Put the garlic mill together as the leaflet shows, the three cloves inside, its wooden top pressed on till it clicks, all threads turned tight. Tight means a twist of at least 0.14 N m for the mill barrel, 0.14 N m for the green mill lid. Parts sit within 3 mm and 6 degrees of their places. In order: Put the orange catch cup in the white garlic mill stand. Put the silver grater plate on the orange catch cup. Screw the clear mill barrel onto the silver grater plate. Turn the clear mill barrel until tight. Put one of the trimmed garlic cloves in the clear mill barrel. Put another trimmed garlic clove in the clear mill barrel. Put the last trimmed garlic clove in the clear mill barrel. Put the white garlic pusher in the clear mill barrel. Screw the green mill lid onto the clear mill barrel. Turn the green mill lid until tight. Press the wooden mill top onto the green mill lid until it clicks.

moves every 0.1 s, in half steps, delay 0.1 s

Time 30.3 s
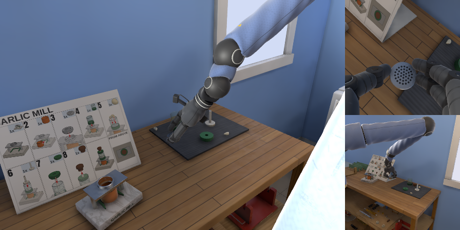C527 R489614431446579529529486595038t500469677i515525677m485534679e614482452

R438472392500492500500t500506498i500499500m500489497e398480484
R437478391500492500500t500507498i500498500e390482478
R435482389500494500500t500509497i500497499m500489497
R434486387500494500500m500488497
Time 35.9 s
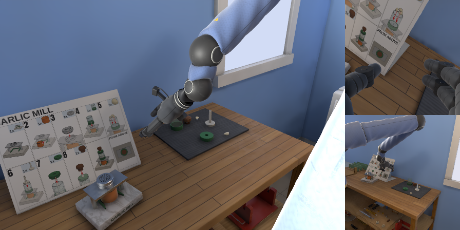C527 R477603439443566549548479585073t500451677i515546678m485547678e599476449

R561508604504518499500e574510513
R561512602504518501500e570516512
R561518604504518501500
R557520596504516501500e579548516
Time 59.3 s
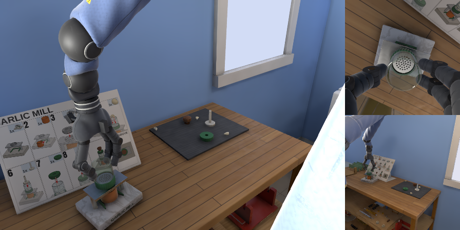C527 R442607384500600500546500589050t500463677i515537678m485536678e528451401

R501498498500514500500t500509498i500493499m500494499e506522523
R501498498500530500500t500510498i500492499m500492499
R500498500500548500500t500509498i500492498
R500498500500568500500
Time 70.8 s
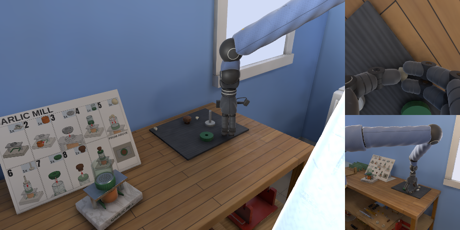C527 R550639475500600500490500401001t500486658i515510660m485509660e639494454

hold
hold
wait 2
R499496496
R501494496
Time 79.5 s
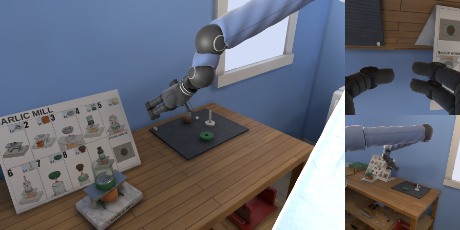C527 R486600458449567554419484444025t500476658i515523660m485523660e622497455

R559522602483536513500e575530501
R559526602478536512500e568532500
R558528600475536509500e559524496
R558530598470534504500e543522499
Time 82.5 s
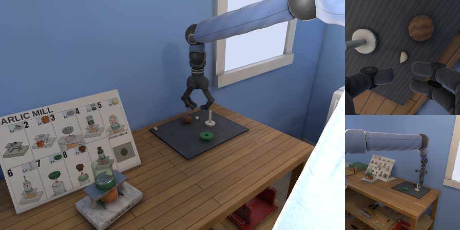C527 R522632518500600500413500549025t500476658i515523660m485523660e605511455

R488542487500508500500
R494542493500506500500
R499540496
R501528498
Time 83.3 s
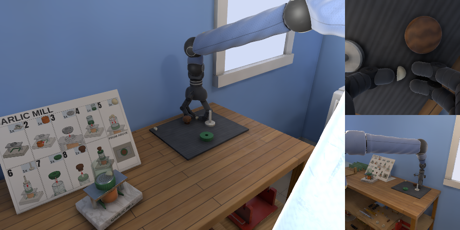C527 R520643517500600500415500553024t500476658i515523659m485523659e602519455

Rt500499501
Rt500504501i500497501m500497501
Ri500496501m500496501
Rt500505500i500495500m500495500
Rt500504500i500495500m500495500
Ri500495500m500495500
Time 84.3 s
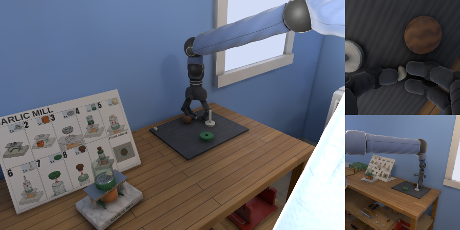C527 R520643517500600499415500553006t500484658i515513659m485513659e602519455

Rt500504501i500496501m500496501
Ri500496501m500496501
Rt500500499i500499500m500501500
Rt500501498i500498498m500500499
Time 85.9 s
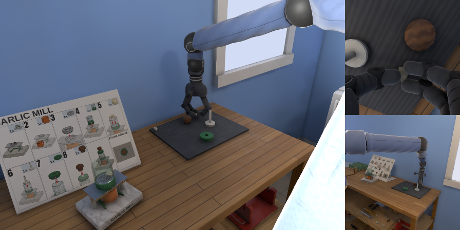C527 R520638517500600499415501553001t500486658i515510660m485509659e603515455

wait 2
R499494498
hold
R499494498
hold
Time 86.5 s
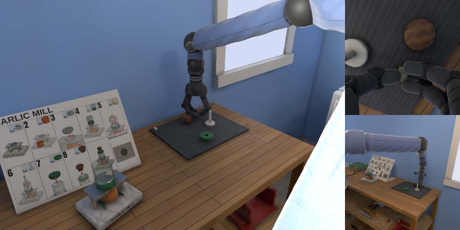C527 R520637517500600499415501553001t500486658i515510660m485509659e603515455

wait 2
R498488494
R495476489500498500500
R484458477499494498500
R472446464499488498500
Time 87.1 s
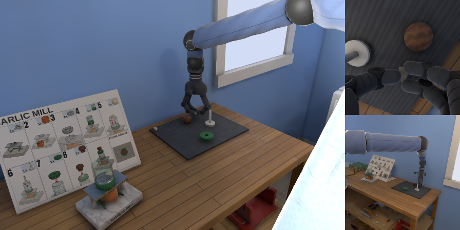C527 R519633515500600499414501551001t500486658i515510660m485509659e603512455

R453432442498482499500e471452493
R442426422495478497500i500496498m500499500e460432488
R432424411495478497500e453436486
R431430405497478497500e455448485
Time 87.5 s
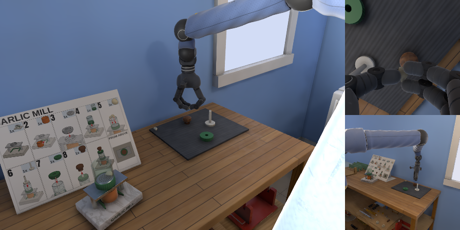C527 R508619501502600498408503538001t500486658i515510660m485509659e598499453

R432440402498480499500e452442482
R434446400496482499500e451444480
R435452397496484499500e454460481
R436458395498486501500e458474484
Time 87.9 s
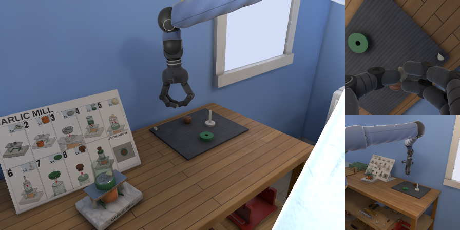C527 R494608481503600497403504526001t500486658i515510660m485509660e590487450

R435462391498488501500
R435466391498490501500e451470478
R437472391498490501500e443458472
R437472389500490500500e443466472
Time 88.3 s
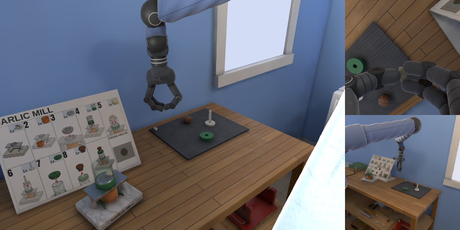C527 R479601455503600497401503517001t500486658i515510660m485509660e580479445

R438476386501490502500e446486477
R439480388499492502500e446494477
R439484390499492502500
R438488386500492500500
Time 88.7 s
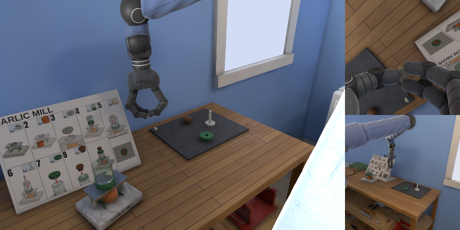C527 R466597432502600498401502510001t500486658i515510660m485509660e569475440

R438492384500494500500
R437496382501494502500e431506467
R438500386501494502500e432504464
R441502389501494502500e429508461
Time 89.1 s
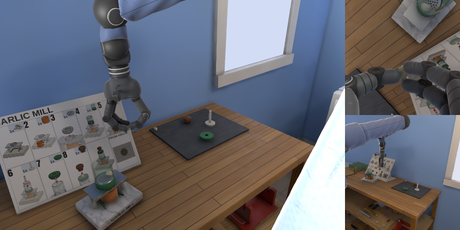C527 R453597409502600499400502506001t500486658i515510660m485509660e554475433

R448504400501496502500e437512465
R456506413501496502500
R467506432
R476504450501498502500
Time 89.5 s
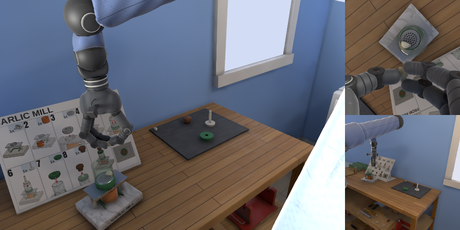C527 R445599393501600500400501504001t500486658i515510660m485509660e542477425

R487500475
hold
hold
hold
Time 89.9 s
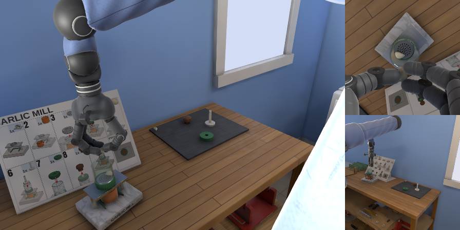C527 R443599390500600500400500503001t500486658i515510660m485509660e540478424

hold
hold
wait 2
R498502492
R492508488
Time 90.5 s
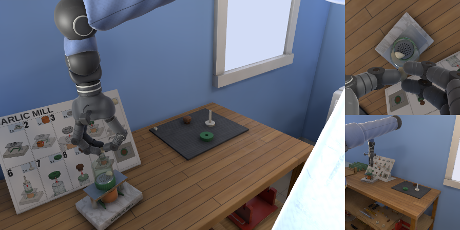C527 R443599390500600500400500503001t500486658i515510660m485509660e540478424

R487514483
R484516479
R484518479
R490516484
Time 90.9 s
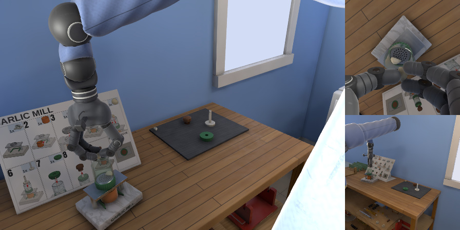C527 R439603386501600500400501503001t500486658i515510660m485509660e536481422

R495512491
R499506496t500501500i500497498
Ri500499499
Rt500499500i500501500m500501500
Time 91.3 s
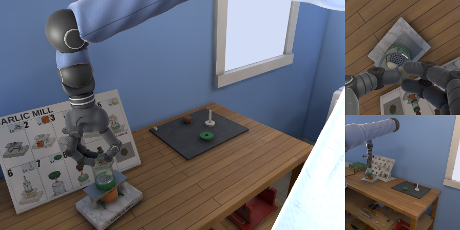C527 R439605386500600500400500503001t500486658i515510660m485509660e535483422

Rt500498500i500502500m500503500
Rt500496500i500504500m500504500
Rt500495500i500505500m500505500
Rt500494500i500509500m500509500
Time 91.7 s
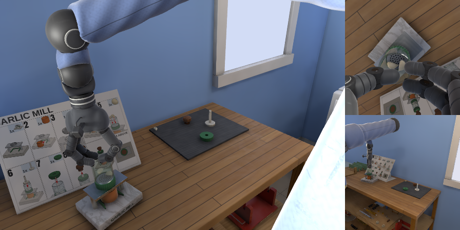C527 R439605386500600500400500503010t500481658i515514660m485513660e535483422

Ri500507500
hold
hold
hold
hold
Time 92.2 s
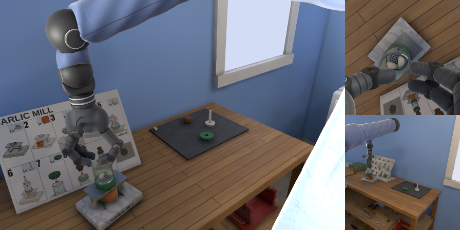C527 R439605386500600500400500503020t500478658i515520660m485520660e535483422

hold
R499492498t500498500i500503500m500503500
R501484498502500501500
R502478501503500505500i500502500e514482505
R508478508506498513500
R520478528514496527500
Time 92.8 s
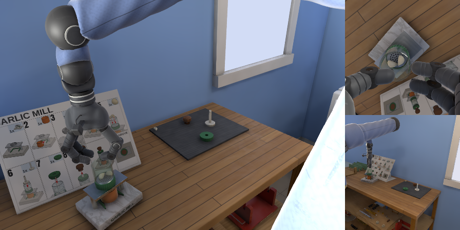C527 R439601387496600502400496503024t500476658i515523660m485523660e538479423

R531480546524492543500
R539482560531490554500
R541488568532490558500e625498570
R544492577533490553500e623514566
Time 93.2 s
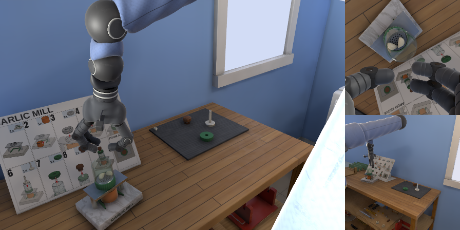C527 R444598397466592518406467494024t500476658i515523660m485523660e560476436

R544496586534490543500e618530561
R543504596533490529500e610536553
R541508605531490516500e601530543
R540512611529490507500e592520533
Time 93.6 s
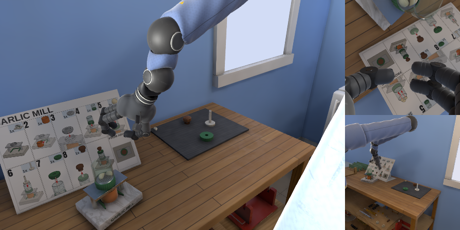C527 R454598420441573536419447474024t500476658i515523660m485523660e582481446

R539516614526490497500e581514526
R537518614523490492500e567512519
R535522613522492488500e556508514
R531526616518492481500e539502508
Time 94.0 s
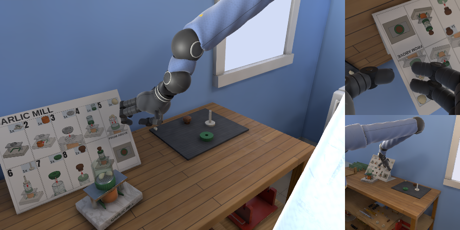C527 R462602445442569543419457460024t500476658i515523660m485523660e596482450

R527530615510490477500e524498504
R522530612500488469500e508492500
R518532605492488463500e486492495
R512532598482488455500e466514497
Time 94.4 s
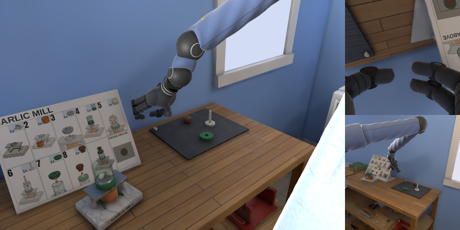C527 R468610469454579540416475452024t500476658i515523660m485523660e598480450

R508530593474486451500e448534498
R505530579469488453500
R504528567467490455500
R499522556471492460500
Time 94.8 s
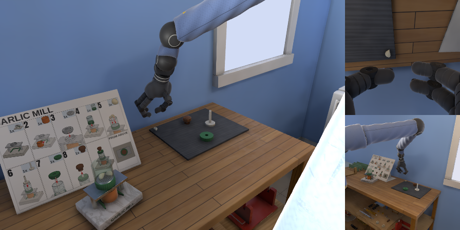C527 R470617485477595520415491448024t500476658i515523660m485523660e583486448

R497518544474492466500
R500514529481494474500
R498506517487496483500
R500502506494500491500
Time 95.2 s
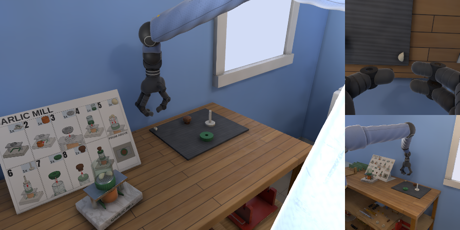C527 R471621494497600502417498444024t500476658i515523660m485523660e563492442

hold
hold
hold
hold
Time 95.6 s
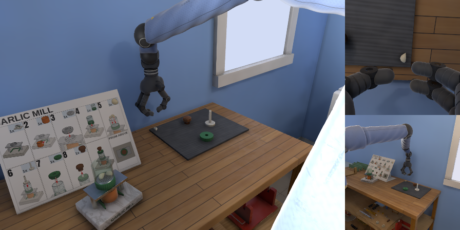C527 R471621494499600500417499444024t500476658i515523660m485523660e561493441

R497498497
R497498497
hold
hold
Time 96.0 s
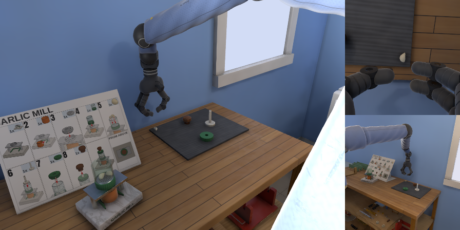C527 R470621494499600500417499444024t500476658i515523660m485523660e560493441

R501512496500496500500e492534502
R502528493500492500500e493554506
R504546491500490500500
R504552491502490499500
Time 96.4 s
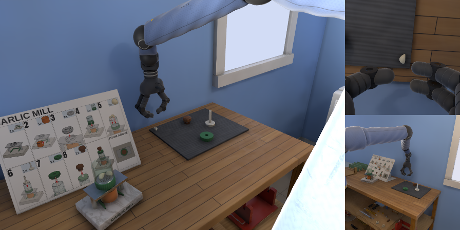C527 R471625494499600500419499441024t500476658i515523660m485523660e561500442

R503556489502490499500
R502550491502492499500
R500548494500494500500e487554497
R499546496e490562501
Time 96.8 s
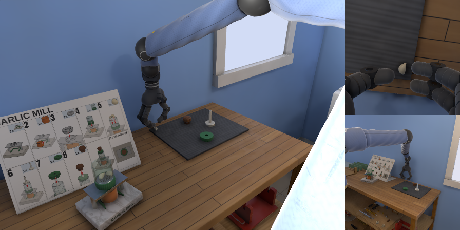C527 R471637493500600500423500436024t500476658i515523660m485523660e560507442

R499532498
R501516496
R499502496
hold
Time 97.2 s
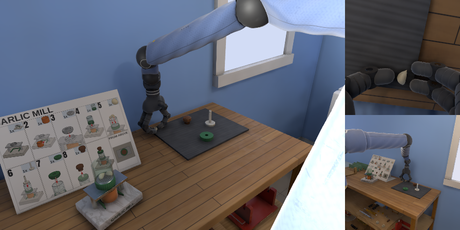C527 R471643493500600500424500435024t500476658i515522660m485523660e560512442

Rt500499501
Ri500501501
Rt500505501i500497501m500497501
Ri500496501m500496501
Ri500495500m500495500
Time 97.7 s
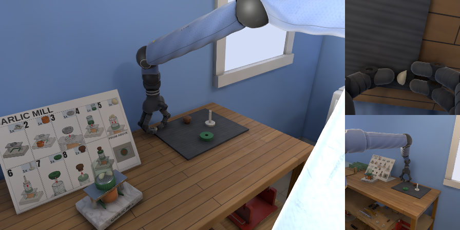C527 R471643492500600500424500435019t500479659i515521660m485521660e560512442

Rt500503500i500495500m500495500
R501502498t500503500i500495500m500495500
Ri500495500m500495500
Rt500503500i500495500m500495500
